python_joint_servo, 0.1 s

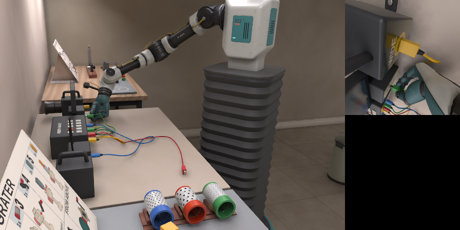R joints -8 57 72 108 -41 105, 435 -539 40, 89 46 -6, -1 -11 -99, 6, tips 15 28 125, 25 50 125, 8 49 127, -10 43 56, -22 42 51. Torso joints 417. Base. Camera 1381 466 503, -81 -49 -32, -53 85 4
arm.servo_j([-0.136, 0.996, 1.249, 1.893, -0.708, 1.840])
arm.gripper.move(0.006)
arm.move_thumb(0.015, 0.028, 0.125)
arm.move_index(0.025, 0.050, 0.125)
arm.move_middle(0.008, 0.049, 0.127)
arm.move_ring(-0.010, 0.043, 0.056)
arm.move_little(-0.022, 0.042, 0.051)
torso.move(0.417)
base.move(0.000, 0.000, 0.000)

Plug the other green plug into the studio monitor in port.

arm.servo_j([-0.110, 0.983, 1.223, 1.887, -0.726, 1.830])
arm.gripper.move(0.000)
arm.move_thumb(0.017, 0.051, 0.118)
arm.move_index(0.022, 0.042, 0.122)
arm.move_middle(0.005, 0.039, 0.121)
arm.move_little(-0.021, 0.042, 0.051)
